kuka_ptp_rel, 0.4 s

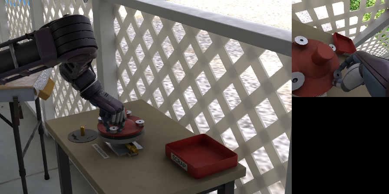R joints 124 49 -143 122 64 -81 133, 455 -282 85, 1 0 -100, 50 -86 0, 11, tips 12 23 105, 14 56 105, 6 37 53, -9 36 47, -18 36 43. Torso joints 626. Base. Camera -300 -1114 613, 68 64 -36, 67 -74 -3

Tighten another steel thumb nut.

PTP_REL {A1 -0.10, A2 -0.09, A3 0.15, A4 -0.04, A5 0.06, A6 -0.10, A7 0.02}
GRIP(24.0)
SET_thumb({thumb_x 0.0, thumb_y -10.8, thumb_z -0.4})
SET_index({index_x -1.1, index_y 6.6, index_z -0.2})
SET_middle({middle_x 0.0, middle_y -0.7, middle_z 5.7})
SET_ring({ring_x 0.5, ring_y 0.0, ring_z 3.3})
SET_little({little_x -0.5, little_y -0.8, little_z 2.8})
SET_base({forward -0.1, left -0.1, turn_left -0.05})
